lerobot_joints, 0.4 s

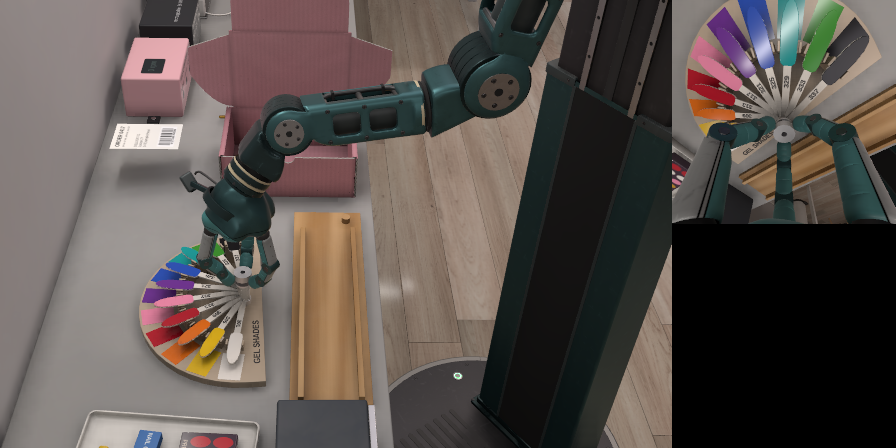R joints 27 7 78 14 -47 159, 447 -163 70, 0 0 -100, -98 20 0, 25, tips 0 -21 152, 18 11 153, -18 10 152. Torso joints 839. Base. Camera 869 624 897, -46 -62 -64, -82 58 3
{"j1.pos": 26.7, "j2.pos": 6.9, "j3.pos": 78.1, "j4.pos": 13.6, "j5.pos": -47.1, "j6.pos": 158.8, "grip.pos": 17, "thumb_x.pos": 0.0, "thumb_y.pos": -20.6, "thumb_z.pos": 152.4, "index_x.pos": 18.2, "index_y.pos": 10.5, "index_z.pos": 152.6, "middle_x.pos": -18.1, "middle_y.pos": 10.5, "middle_z.pos": 151.9, "t1.pos": 839.0, "forward.pos": 0.0, "left.pos": 0.0, "turn_left.pos": 0.0}

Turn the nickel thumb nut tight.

{"j1.pos": 28.7, "j2.pos": 10.8, "j3.pos": 74.3, "j4.pos": 25.1, "j5.pos": -56.9, "j6.pos": 134.3, "grip.pos": 22, "thumb_x.pos": 0.0, "thumb_y.pos": -23.6, "thumb_z.pos": 152.3, "index_x.pos": 21.2, "index_y.pos": 12.5, "index_z.pos": 152.6, "middle_x.pos": -21.1, "middle_y.pos": 12.5, "middle_z.pos": 151.9, "t1.pos": 839.0, "forward.pos": 0.0, "left.pos": 0.0, "turn_left.pos": 0.0}
